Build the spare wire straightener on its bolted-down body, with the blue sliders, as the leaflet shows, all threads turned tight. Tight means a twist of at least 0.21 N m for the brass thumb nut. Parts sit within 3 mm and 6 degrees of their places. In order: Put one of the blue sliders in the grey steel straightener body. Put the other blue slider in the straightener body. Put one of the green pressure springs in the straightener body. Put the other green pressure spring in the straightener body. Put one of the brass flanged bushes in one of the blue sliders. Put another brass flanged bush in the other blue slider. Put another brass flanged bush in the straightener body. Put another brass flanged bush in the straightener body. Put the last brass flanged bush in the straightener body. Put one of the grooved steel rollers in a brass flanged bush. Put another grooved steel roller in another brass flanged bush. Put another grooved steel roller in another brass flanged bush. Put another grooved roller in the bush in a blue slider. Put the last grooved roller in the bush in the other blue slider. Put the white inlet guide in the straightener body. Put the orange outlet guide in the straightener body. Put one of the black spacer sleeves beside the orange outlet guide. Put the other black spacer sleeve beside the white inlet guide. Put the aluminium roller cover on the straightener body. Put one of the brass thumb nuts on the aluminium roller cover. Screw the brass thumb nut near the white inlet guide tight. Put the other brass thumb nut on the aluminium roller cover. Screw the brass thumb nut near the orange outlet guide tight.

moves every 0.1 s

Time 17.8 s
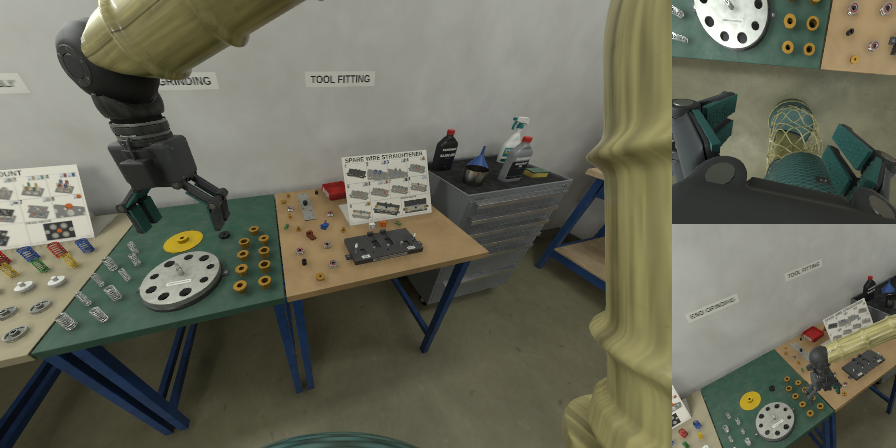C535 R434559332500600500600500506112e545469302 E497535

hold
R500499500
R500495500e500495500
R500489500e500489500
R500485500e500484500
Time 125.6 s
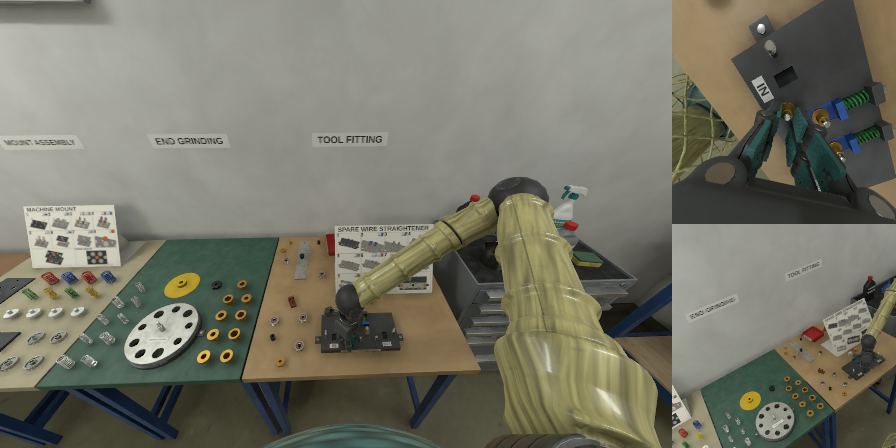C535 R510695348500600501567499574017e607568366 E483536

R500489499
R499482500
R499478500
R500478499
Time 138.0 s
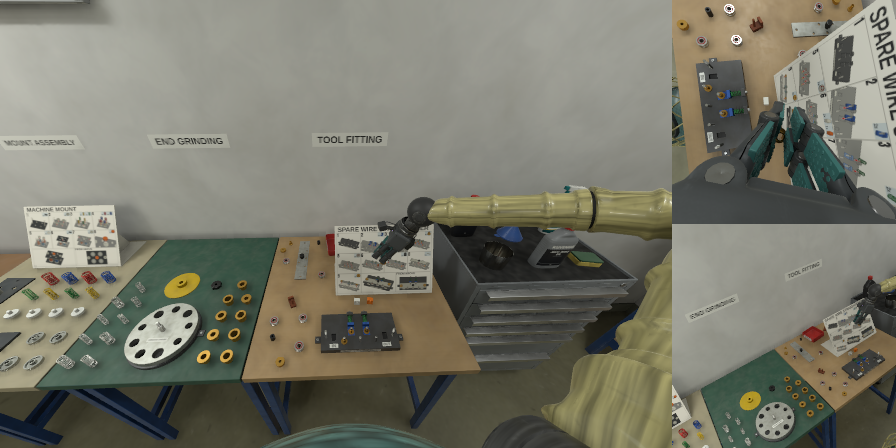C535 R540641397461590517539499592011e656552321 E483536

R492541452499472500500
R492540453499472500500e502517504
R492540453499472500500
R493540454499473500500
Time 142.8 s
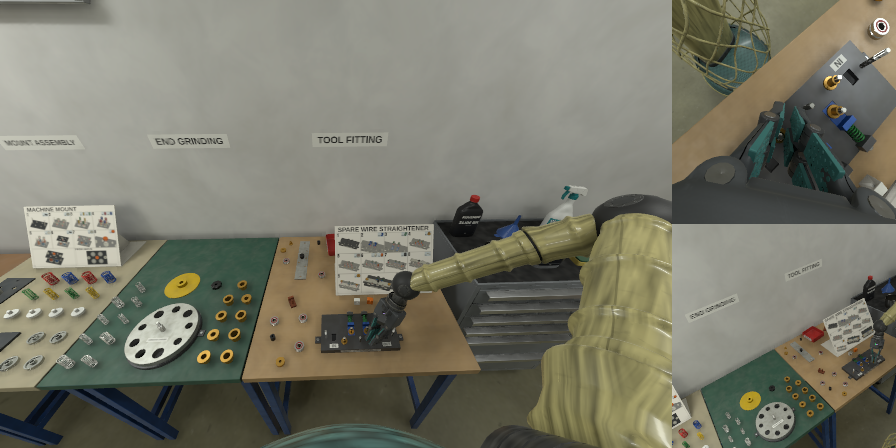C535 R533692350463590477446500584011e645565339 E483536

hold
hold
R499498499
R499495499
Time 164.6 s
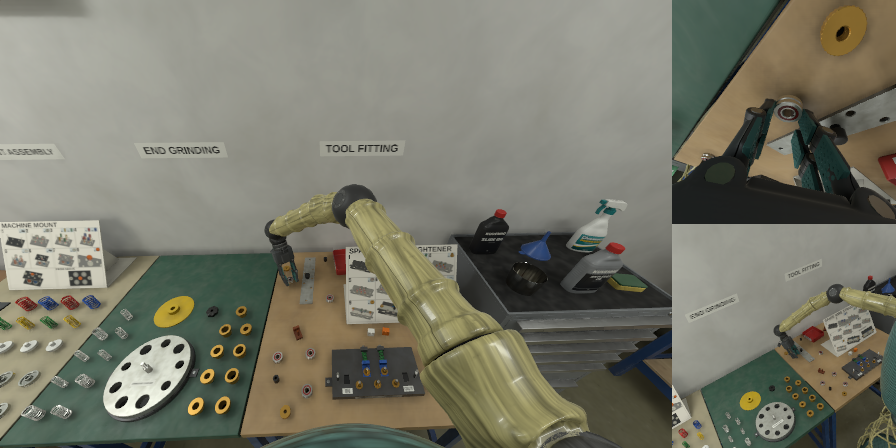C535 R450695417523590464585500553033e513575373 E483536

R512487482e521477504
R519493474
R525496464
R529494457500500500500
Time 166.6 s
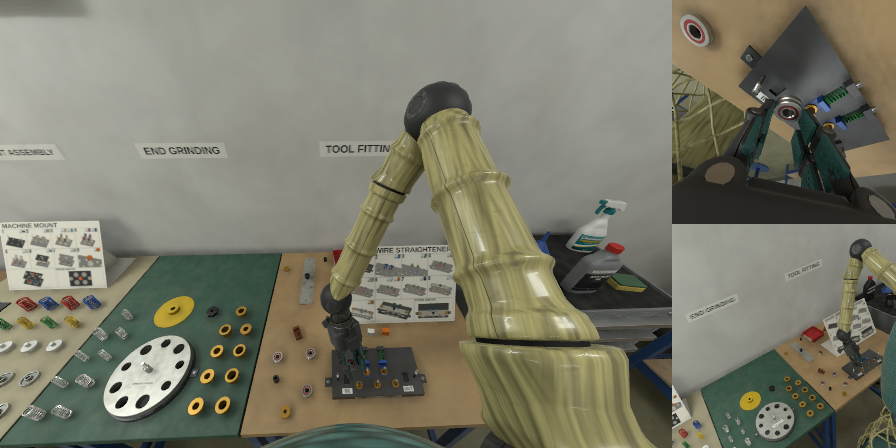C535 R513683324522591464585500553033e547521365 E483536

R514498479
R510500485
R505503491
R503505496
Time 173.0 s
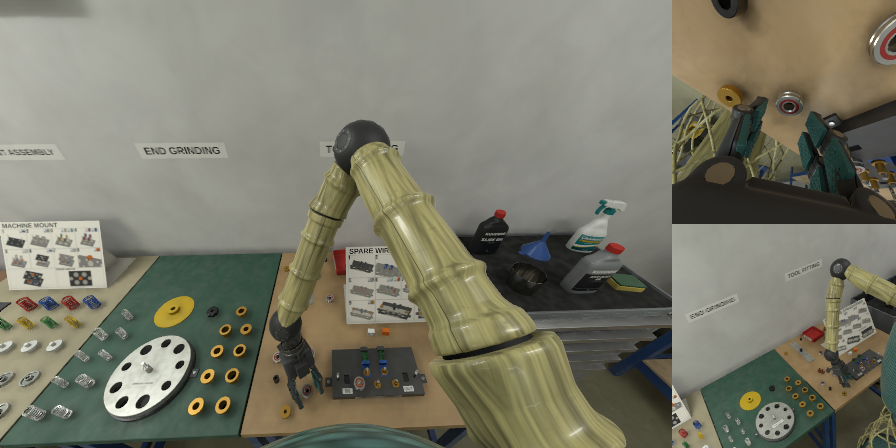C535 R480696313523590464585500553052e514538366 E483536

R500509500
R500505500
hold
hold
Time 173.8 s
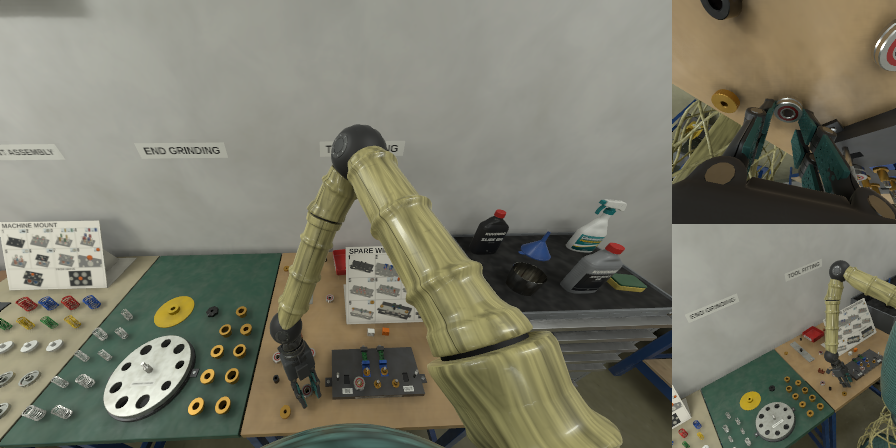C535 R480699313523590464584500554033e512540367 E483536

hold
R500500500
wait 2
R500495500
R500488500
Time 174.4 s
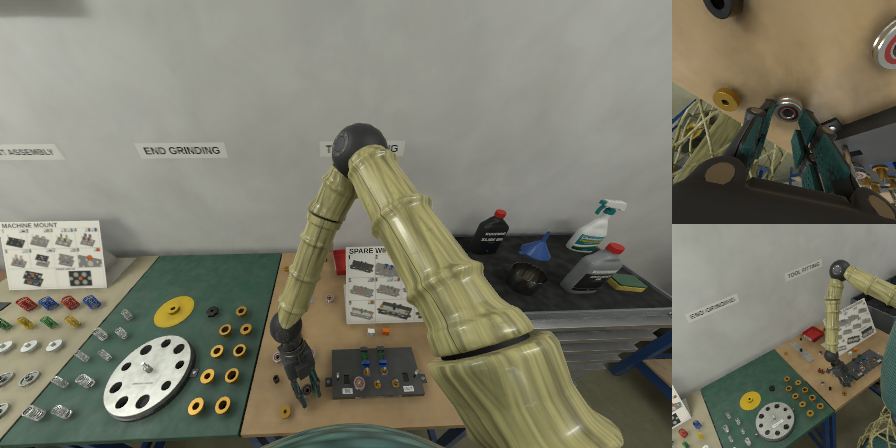C535 R480697313523590464584500554033e513539366 E483536

R500476500
R502467500e520475496
R510465500500502500500e529473497
R520469500499503500500
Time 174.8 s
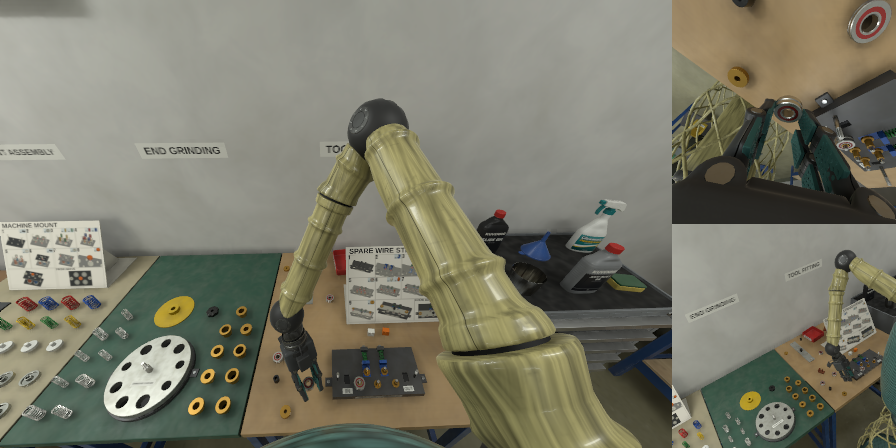C535 R483684313522591464585500552033e521529365 E483536

R534480502499505500500
R546491503500507500500e539484499
R554496503500508500500e543487500
R560497503500508499500e546488499
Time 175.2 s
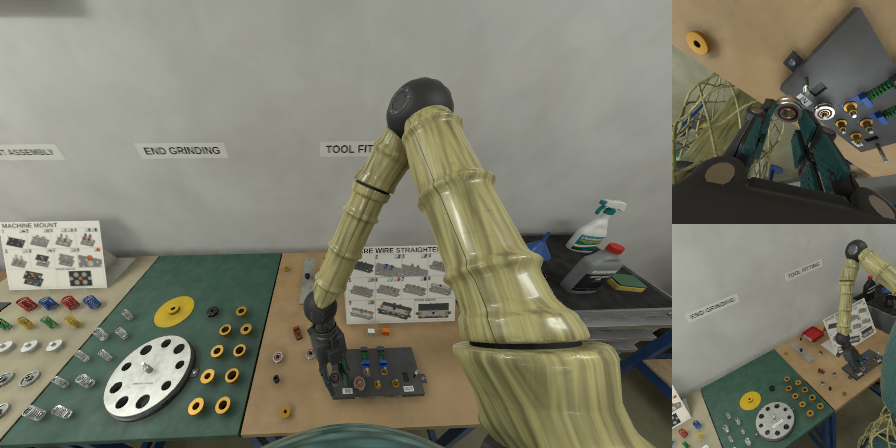C535 R504680314517591461590501543033e539521364 E483536

R560498503500508499500e546489497
R556499502500508499500e544491495
R547500502500506499500e537493495
R538502502500505499500e528496496
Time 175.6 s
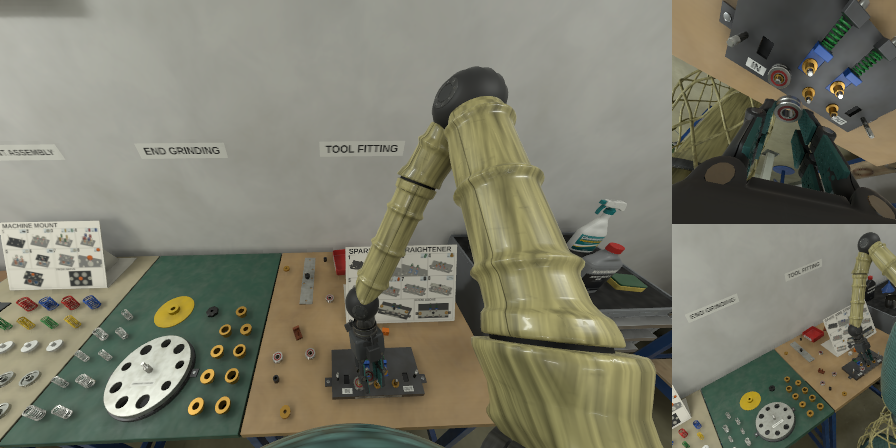C535 R527679315513590459595501532033e559517362 E483536

R526507502e513502500
R515513501501502499500e500508505
R506512501e494509505
R501508500e493506504
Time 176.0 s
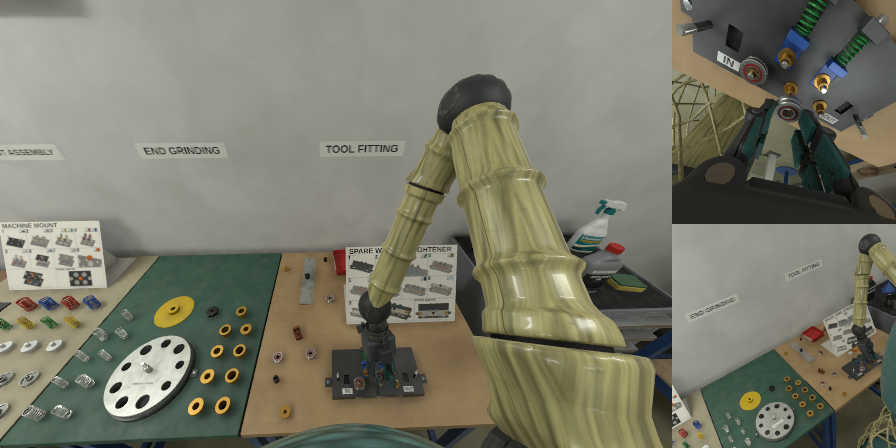C535 R533684315512591460596500530033e562519363 E483536

R500505499e494504503
R499503500e495503502
R499502501e497502501
Re498501500
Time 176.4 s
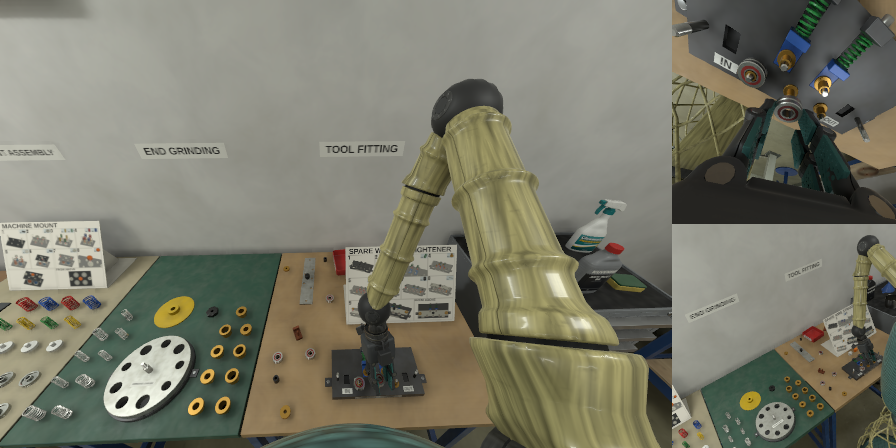C535 R533685316513591460596500530033e560521365 E483536

R500501500
hold
hold
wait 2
R499500500499500500500
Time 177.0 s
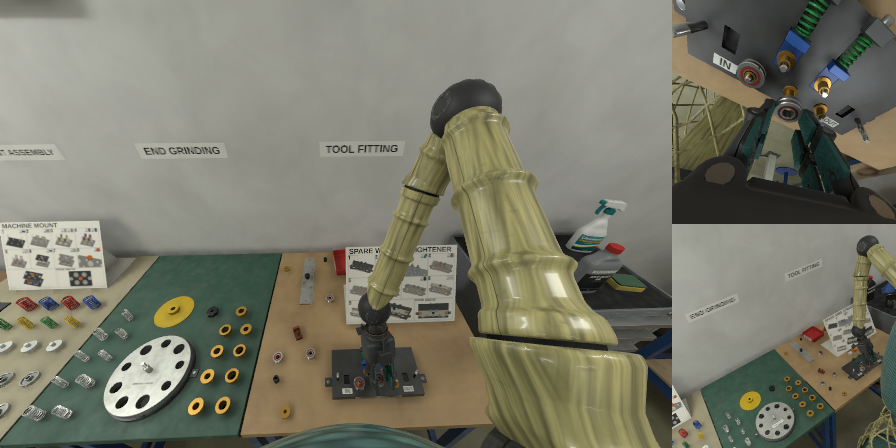C535 R533686315512591460596500530033e560521365 E483536

R498501500
R499503499
R500504499
R500505500
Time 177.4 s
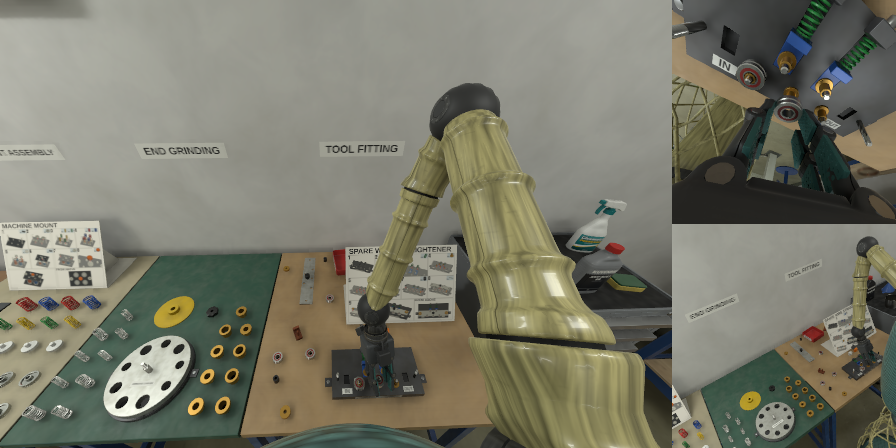C535 R533687315512590459596500530033e560523366 E483536

R499505500
R500505499
R500504500
R500504500
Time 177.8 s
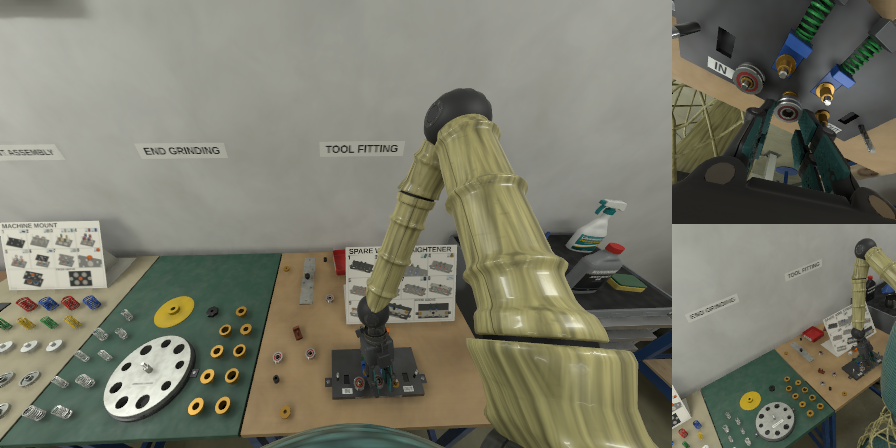C535 R533689315512590459596500530033e558525367 E483536

R500505499
R500505500
R500505500
R499505500
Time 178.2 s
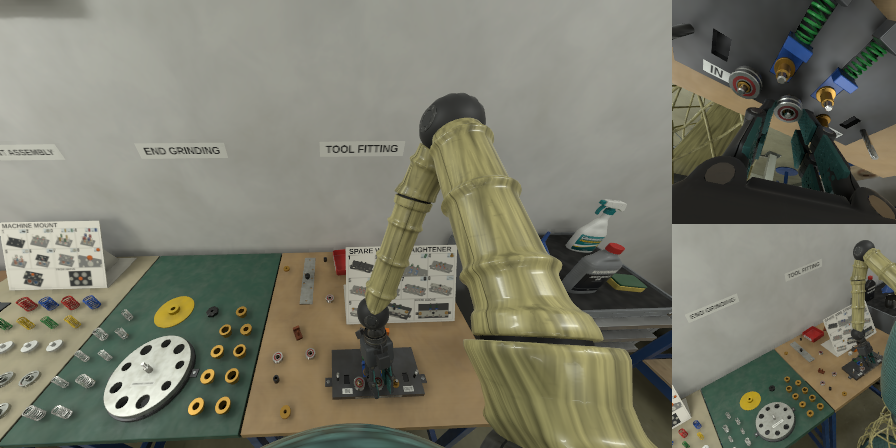C535 R533692315513590459596500530033e556527368 E483536

R499503500
R500501500
hold
hold
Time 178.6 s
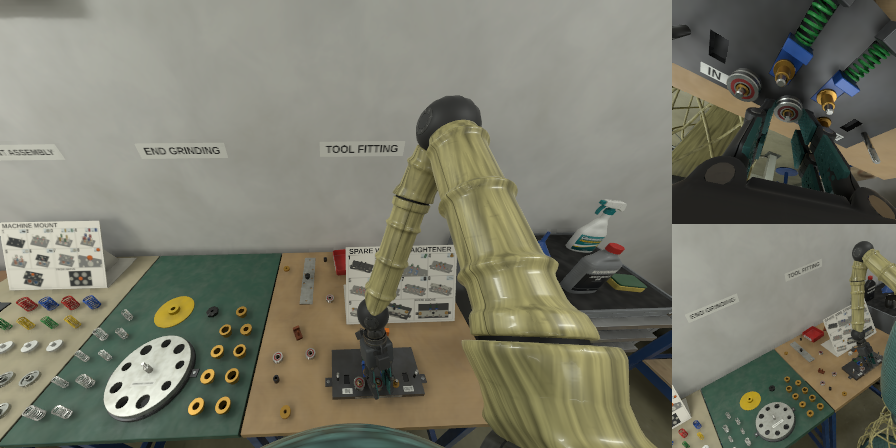C535 R533693316512590459596500530033e555527368 E483536

hold
R499500500500500499510
R499500500500500499505
hold
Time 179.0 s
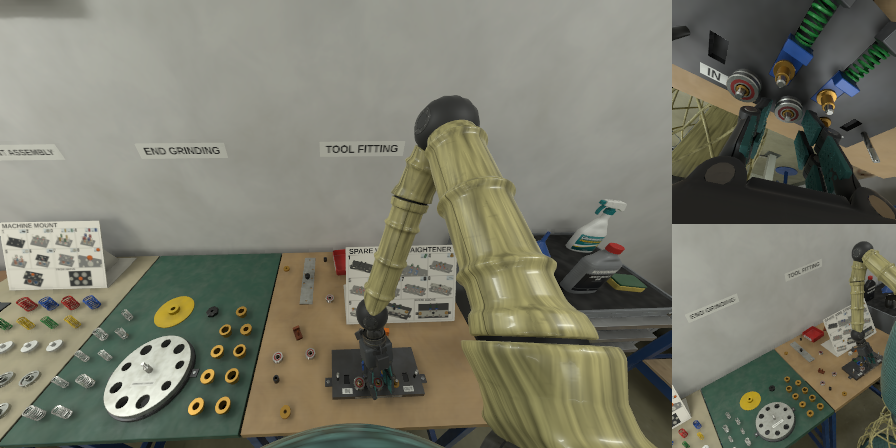C535 R533693316513590459596499530039e555527368 E483536

R500500499
R500497499
R500492500
R499484500e517487493
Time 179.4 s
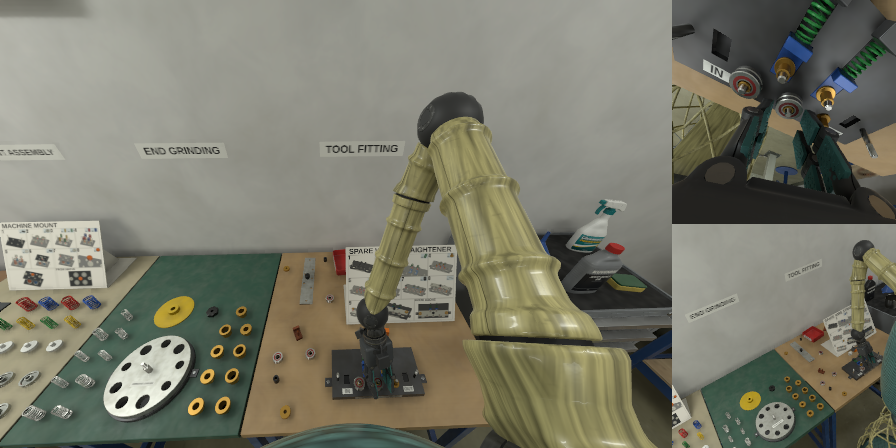C535 R533691315513590459595500530038e555526367 E483536

R497474500e523479488
R491474503e520479489
R482481507e509488493
R469492513
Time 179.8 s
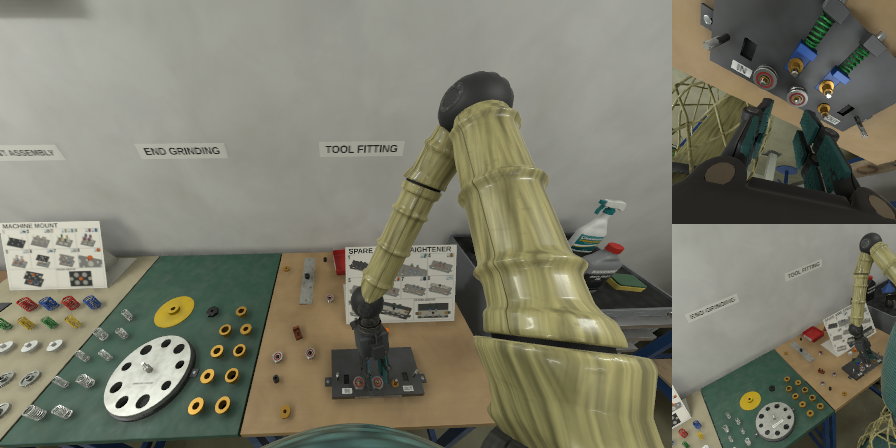C535 R528681317513590459596500530038e562518363 E483536

R458501518
R450505521500500500514
R445507523500500501500e477519511
R443507523e478522511
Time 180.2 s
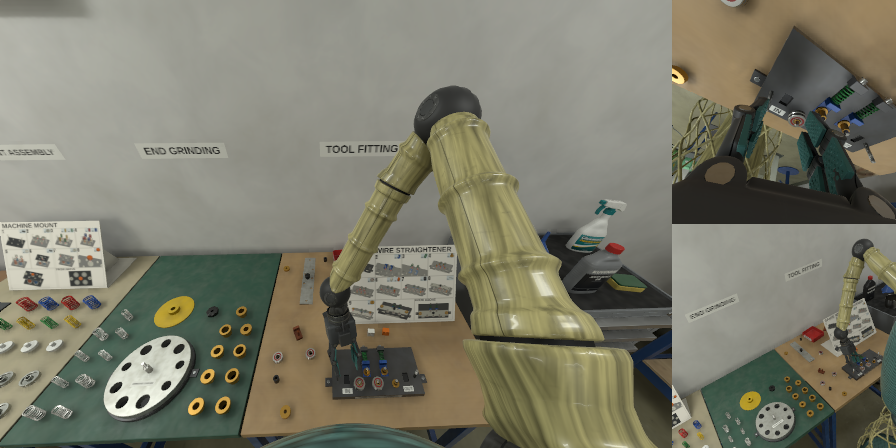C535 R504683328513590459595499530052e553524366 E483536

R445507522e475520509
R450506520e476518507
R458505517e479515505
R468505513e483512503
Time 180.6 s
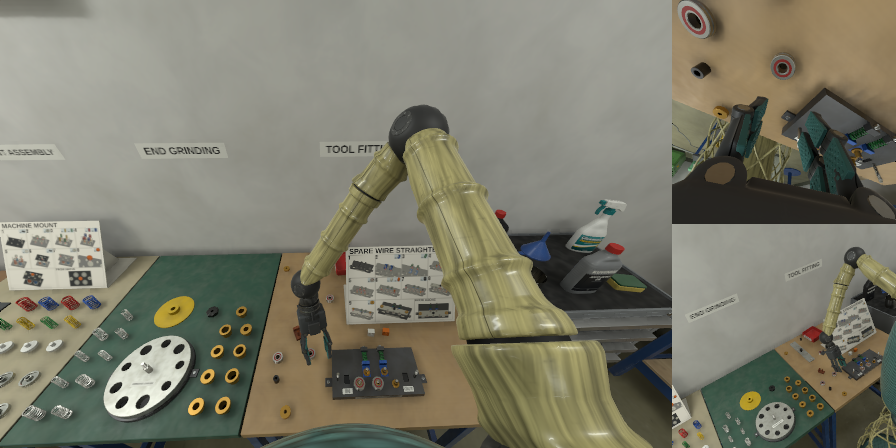C535 R484685336513590459595499530052e542531370 E483536

R477505510e488510503
R485505507
R492506503
R497506501
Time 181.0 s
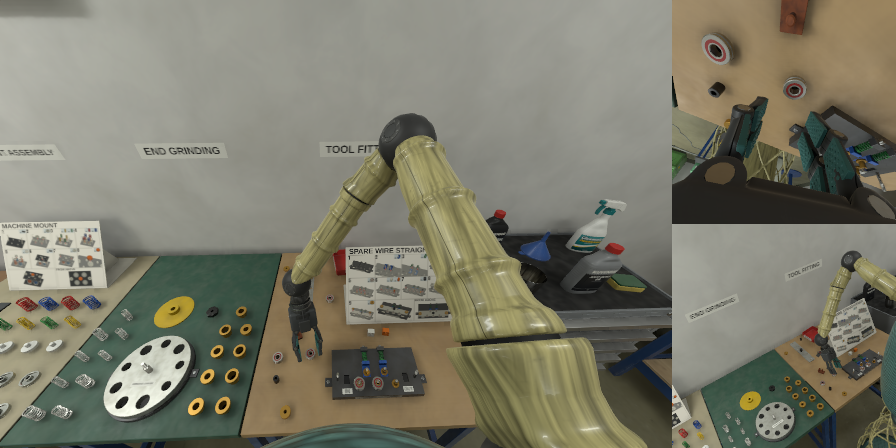C535 R478688338513590459595500530052e538536371 E483536

R499504500
R500503499
hold
hold
R500500500
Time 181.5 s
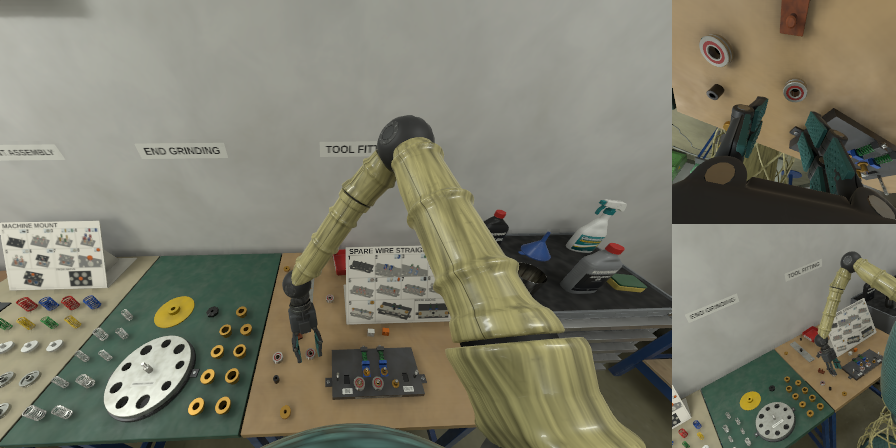C535 R478689338513590459595500530052e537536371 E483536

hold
hold
R501504501
R502508502
R502512502
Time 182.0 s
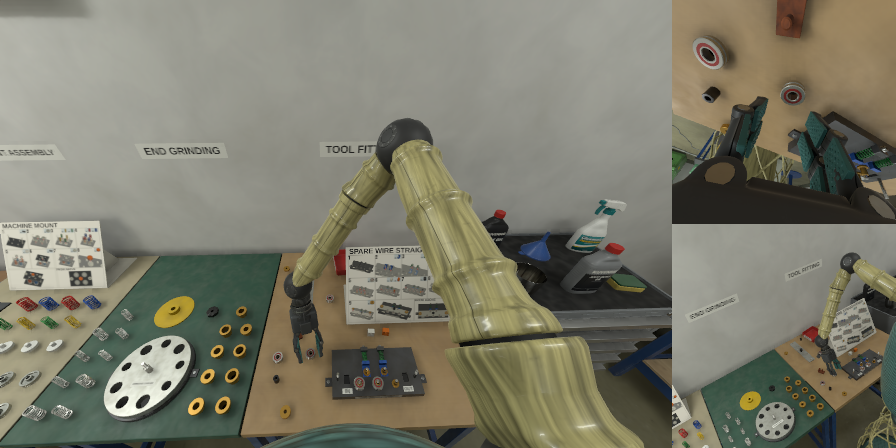C535 R479691339513590459595500530052e537538371 E483536

R502514503
R502514502
R501513500e498511503
R500510499e498509502
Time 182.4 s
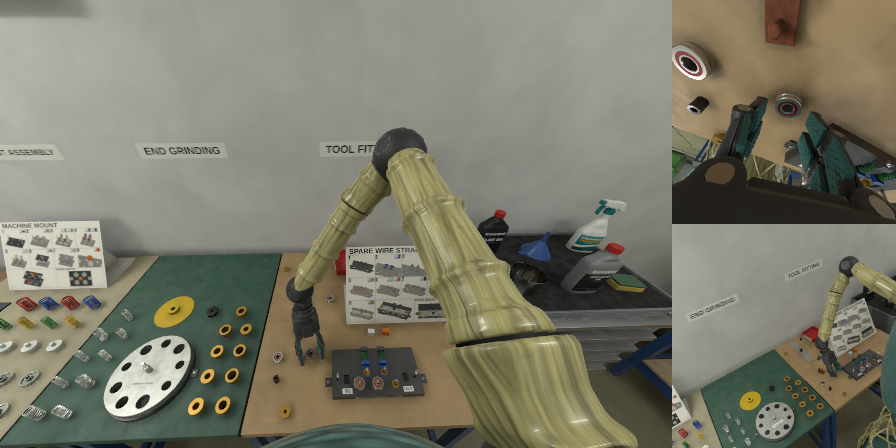C535 R479697339513590459595500530052e535543373 E483536

R499506500e498504501
Re497501500
hold
hold
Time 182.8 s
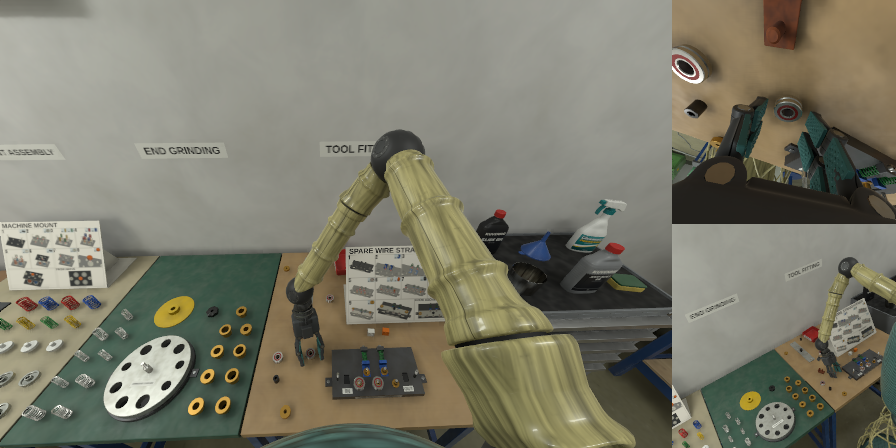C535 R479698339513590459595500530052e534544373 E483536

R500500500500501500471
hold
hold
hold
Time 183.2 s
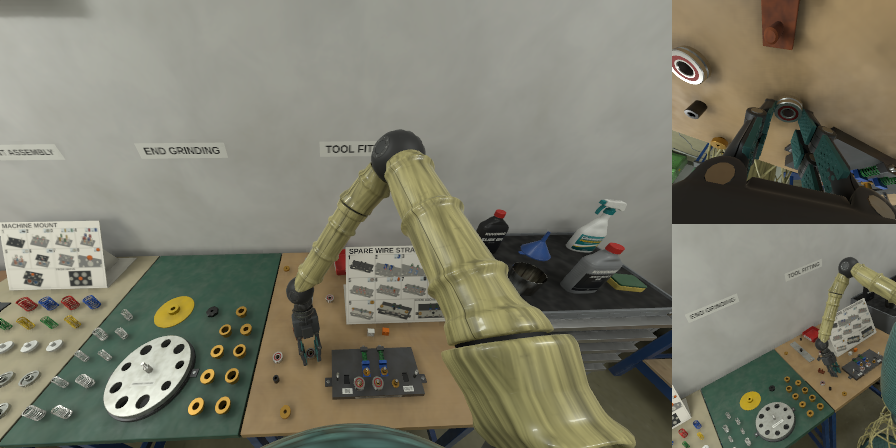C535 R479699340512590459596500529033e534544373 E483536

hold
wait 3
R500495499
R501488499
R503480499e510484496
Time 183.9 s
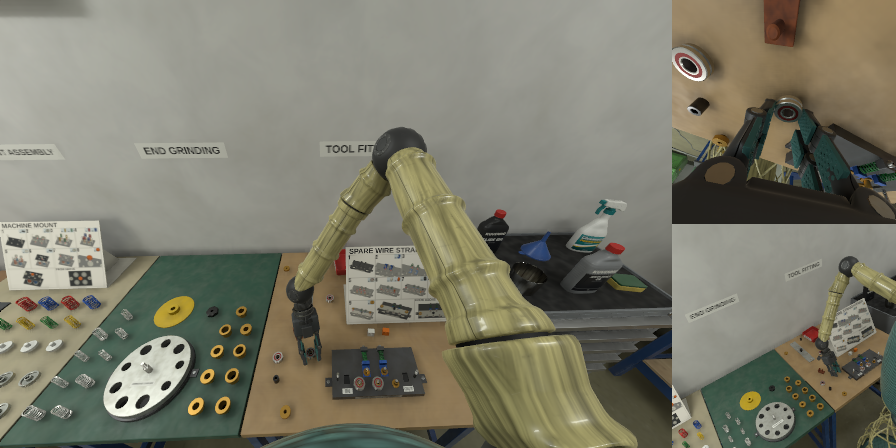C535 R479696339512590459596500529033e535542372 E483536

R507475497e515480495
R517479493500502500500e519480495
R529486490500503500500e523481495
R541490486500504500500e530483495
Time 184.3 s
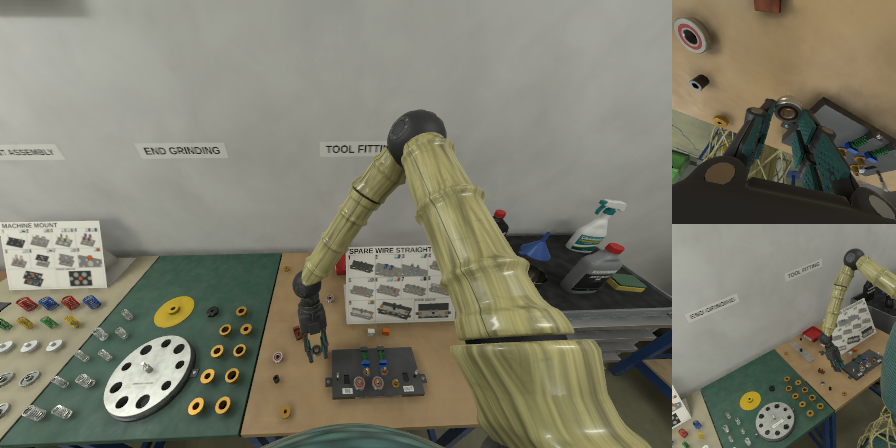C535 R485688337511591459596500527033e543533370 E483536

R550491482500506499500e535482494
R556491480500506499500
R558491479500506500500
R558491479499506500500e540482488
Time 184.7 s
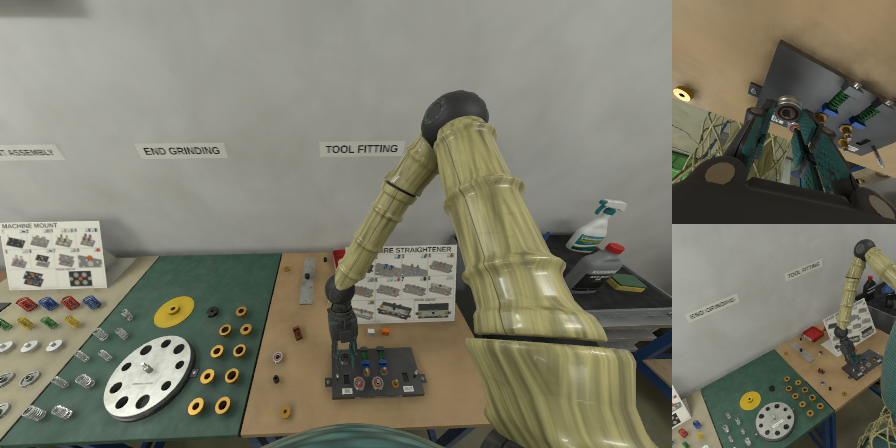C535 R511684328507591459598501517033e559524366 E483536

R557492479499506499500e539484487
R554492480500506499500e536484486
R550492482500505499500e534485485
R542494485500504498500e527489487
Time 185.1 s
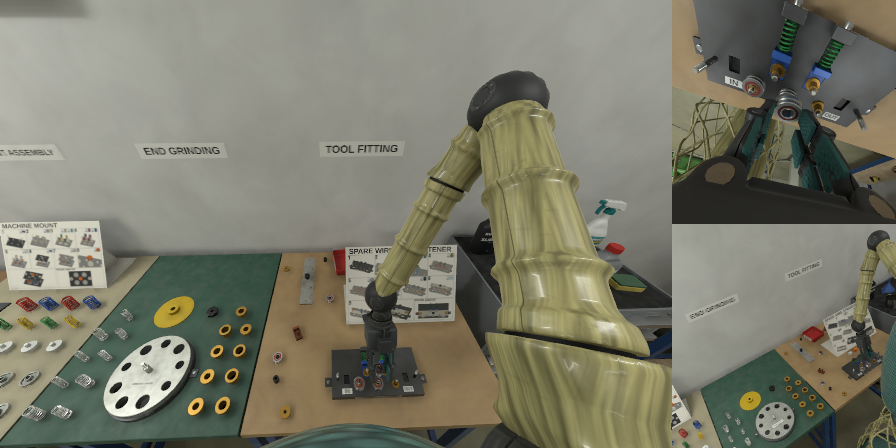C535 R532681320503591458600501509033e577517360 E483536

R533498488500503498500e519493491
R522505493500502499500e507500499
R514511497
R507511499
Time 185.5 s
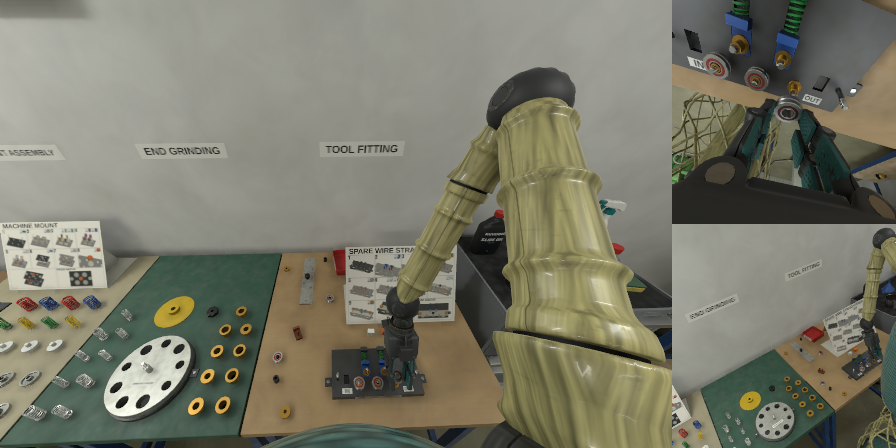C535 R546682316502591458600500504033e582517359 E483536

R502508500
R499505500
R499503499
R499502500
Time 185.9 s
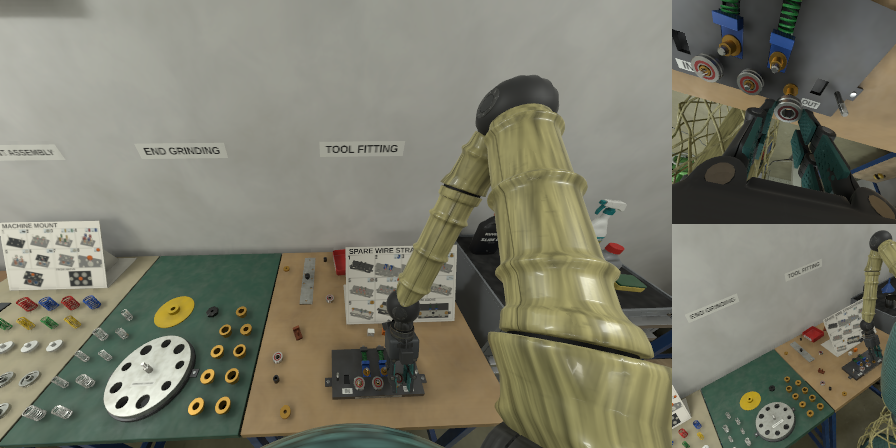C535 R546685316502591458600500505033e580519361 E483536

hold
hold
R500500499
hold
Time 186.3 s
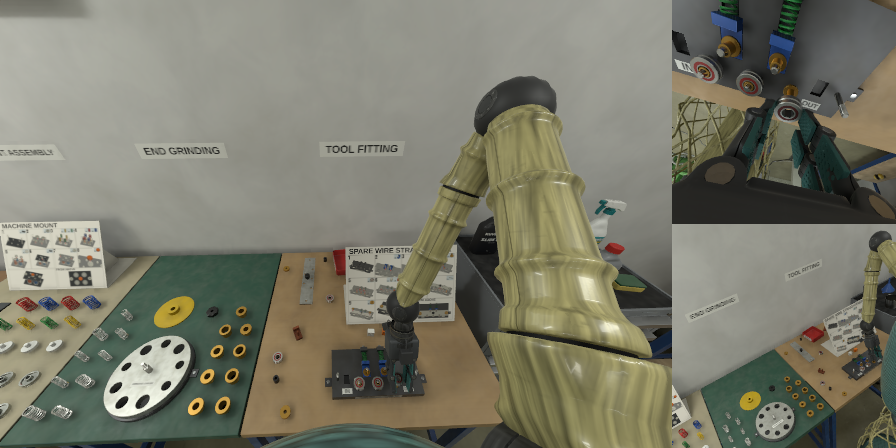C535 R546686316502591458600500505033e579520361 E483536

hold
hold
hold
R499500500499501500500
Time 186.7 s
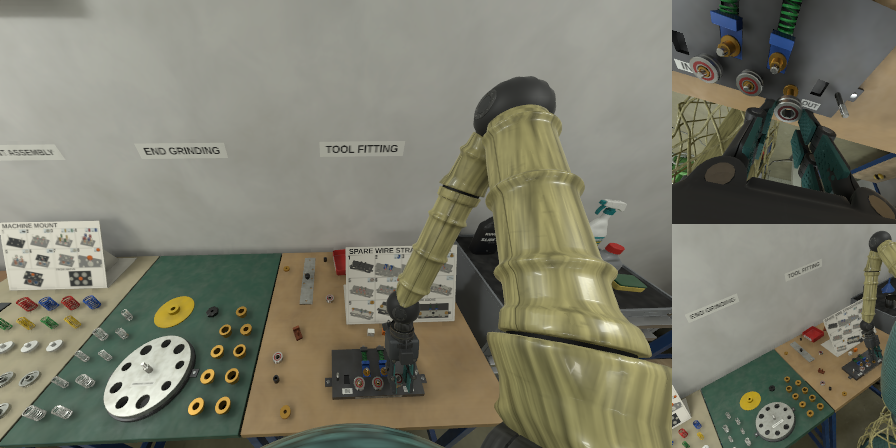C535 R546686316502591458600500505033e579520361 E483536

R499501500
R500503500
R500504500
R499505500
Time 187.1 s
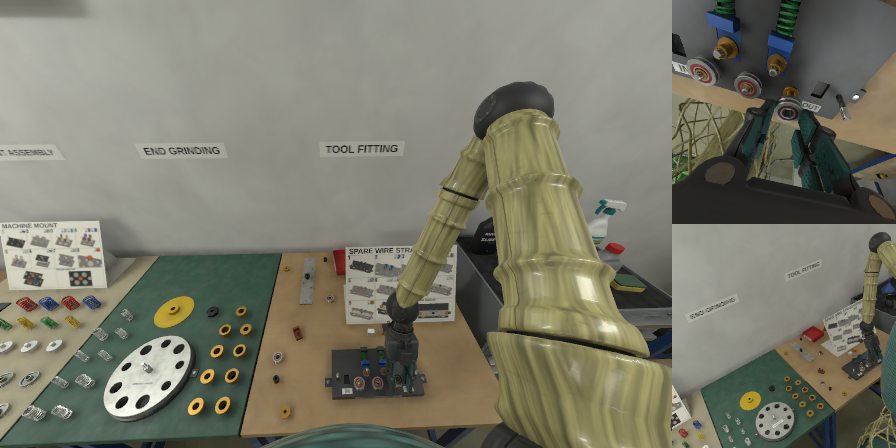C535 R546687316502590457600500504033e580522362 E483536

R499505500
R500505500
R500505500
R500505500
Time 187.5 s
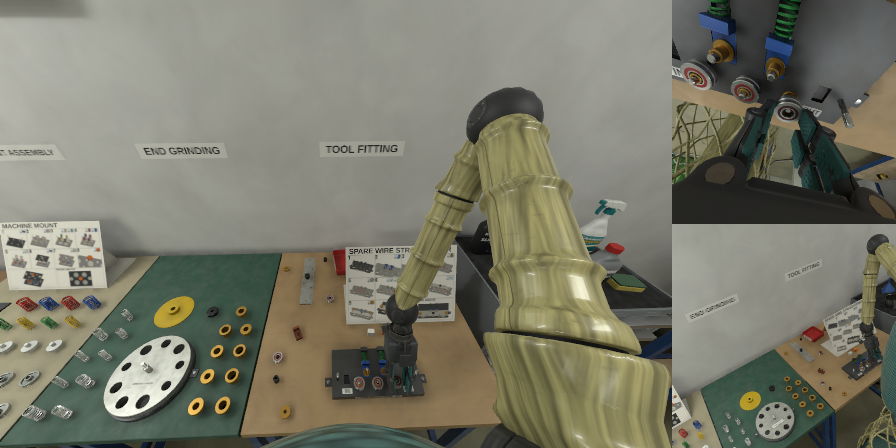C535 R546690316502590457600500504033e578524363 E483536

R499504500
R499504500
R500505500
R500505499
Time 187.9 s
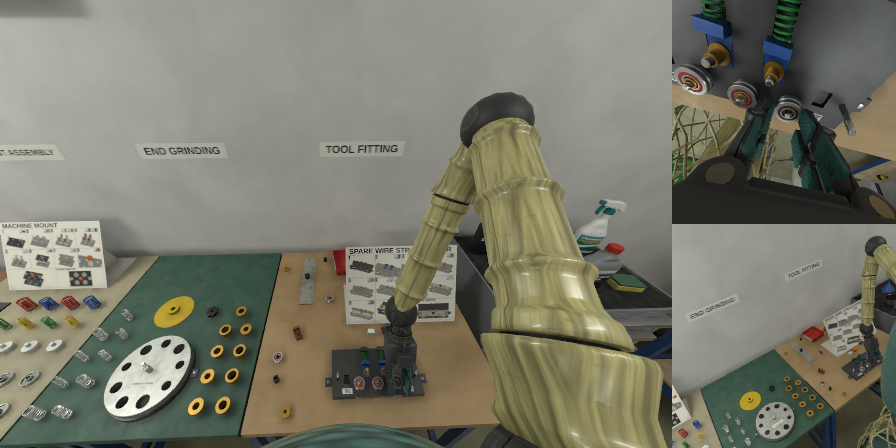C535 R546692316502590457600500504033e576526365 E483536

R500503499
R500501500
hold
hold
hold
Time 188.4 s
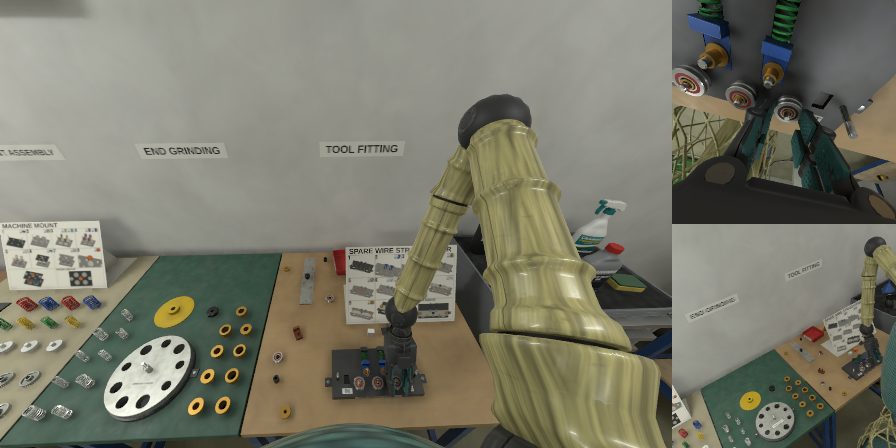C535 R546693316502590457600500504033e576527365 E483536

R499500500500500500510
R499500500500500500505
hold
hold
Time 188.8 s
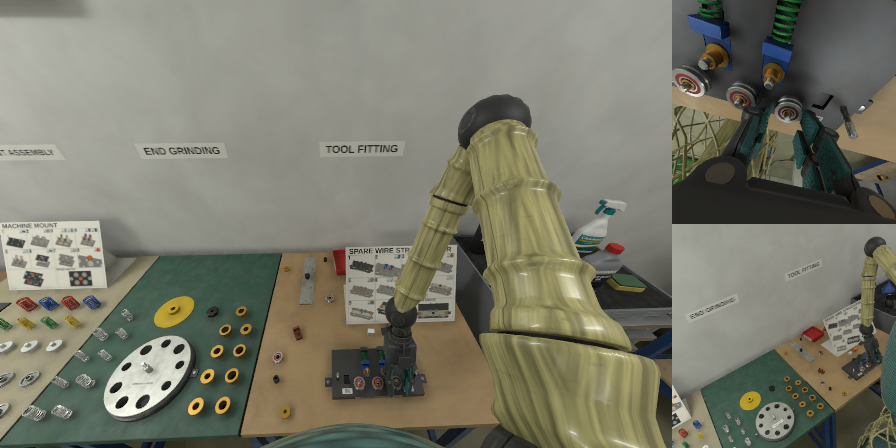C535 R546693316502590457600500504038e576527365 E483536

R500497499e503498498
R500493499e506494496
R498486500500499500500e508487492
R496478502500498500500e510480487
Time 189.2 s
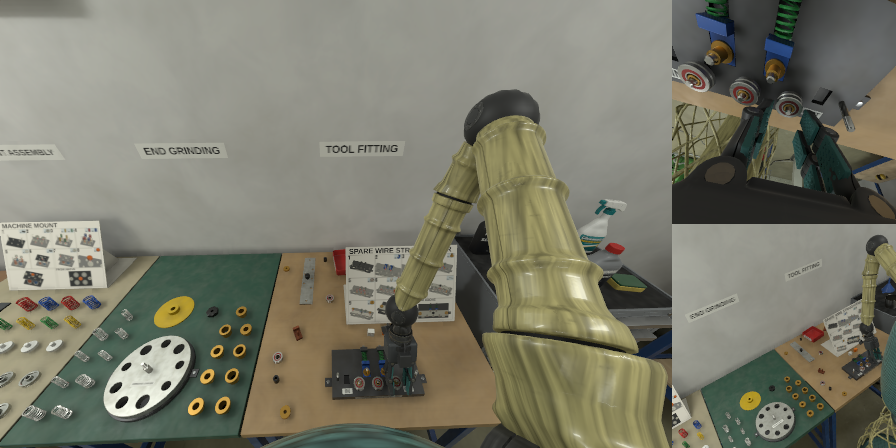C535 R546689316502590457600500504038e578524363 E483536

R489478506501495500500e501479489
R480485511503491500500e483485496
R469491517504486500514e466489501
R459493523505482500500e456491502
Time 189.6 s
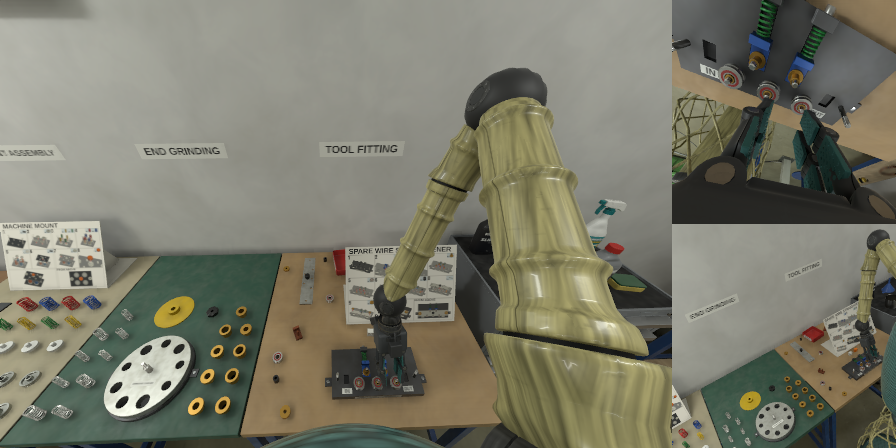C535 R537682321507592461598500518042e571516361 E483536

R452493526506479501500
R449493527506477503500
R449493528506478504500
R452494527505479504500e470498498
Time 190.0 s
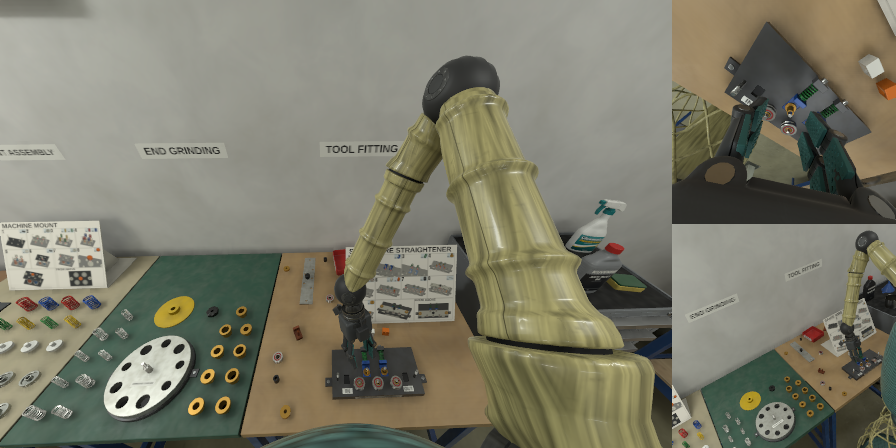C535 R516679333515595474587500549052e551513361 E483536

R459495523504481503500e477500499
R467496519504485503500e482500499
R474497515503489503500
R480497510502491502500
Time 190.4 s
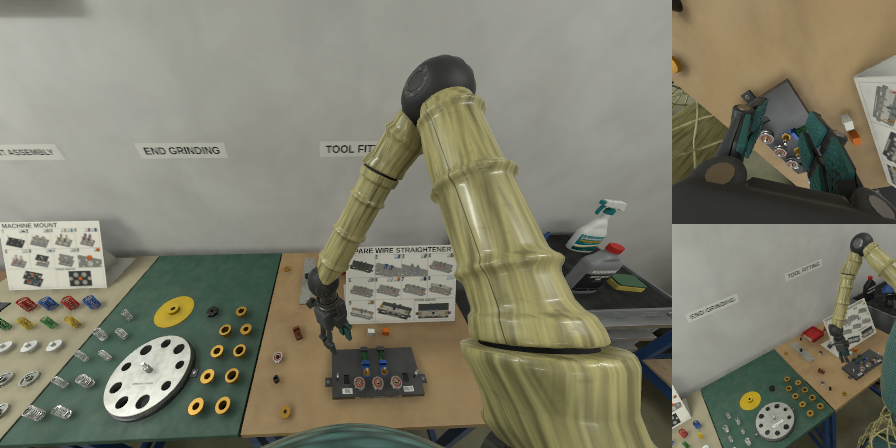C535 R500677342517597482573500569052e543513360 E483536

R486498507502494502500
R491499505501497502500
R495500503500498501500
R499500501
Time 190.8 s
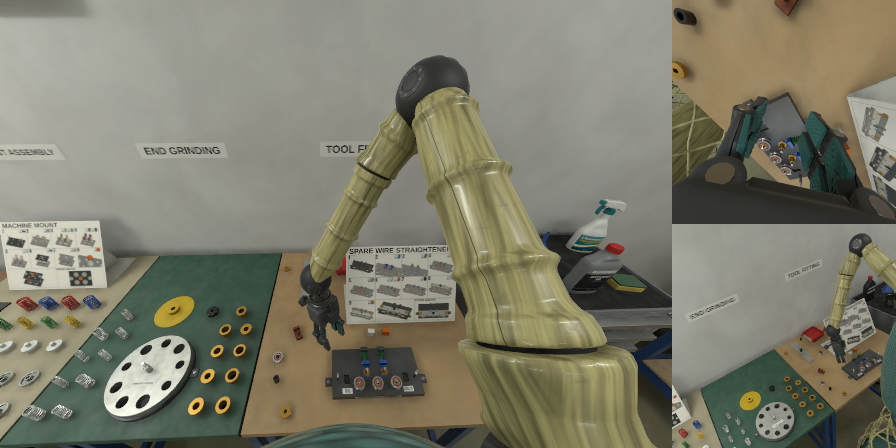C535 R496677344516597485568500574052e541513360 E483536

hold
hold
hold
B496500500
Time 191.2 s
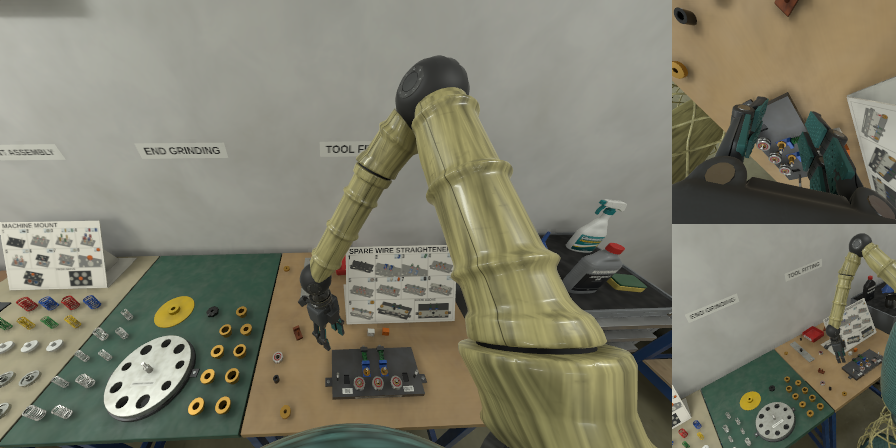C535 R496677344516597485568500574052e541513360 E483536

B485500500
B470500500
B457500500
B449500499
